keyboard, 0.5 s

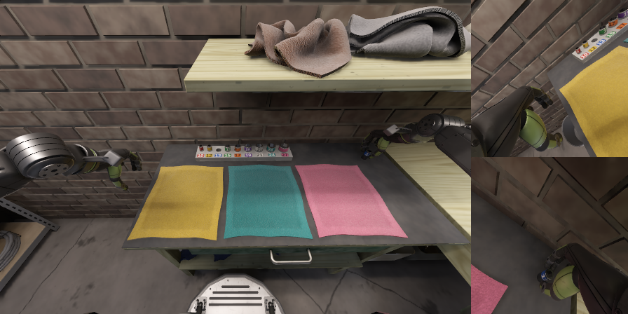R 548 445 471, -1 100 0, 1 0 100, 26, tips 15 26 125, 23 66 126, 6 67 125, -10 40 66, -21 39 59. L -329 392 304, -1 100 0, 0 0 -100, 60, tips 15 -9 124, 24 -84 125, 6 -84 125, -10 -40 66, -22 -39 60. Base. Head 0 45. Camera 1280, 0 71 71, 100 0 0

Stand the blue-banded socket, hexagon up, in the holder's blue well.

R> x26 thumb 0 6 0 index 0 -8 0 middle 0 -8 0
